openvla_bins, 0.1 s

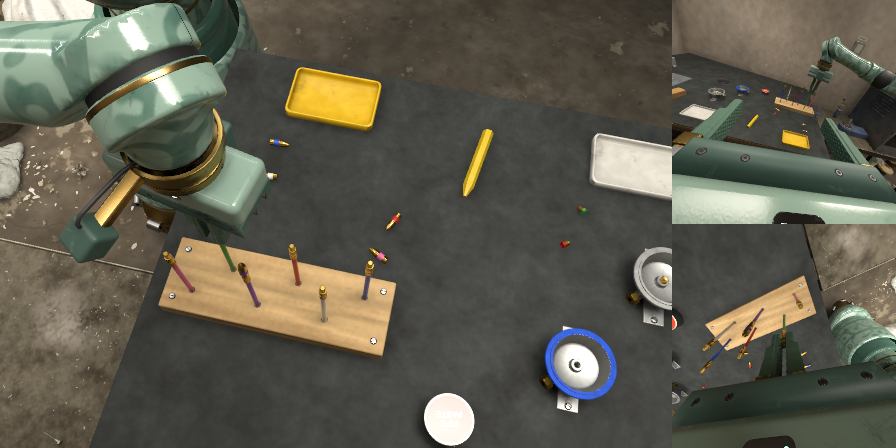R -110 1 533, 0 40 91, -91 -37 17, 7. L 148 -416 605, -19 93 -30, -98 -20 2, 110. Camera 627, 0 -40 -92

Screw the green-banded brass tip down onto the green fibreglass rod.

128 128 128 129 146 170 12 128 128 128 128 128 128 255
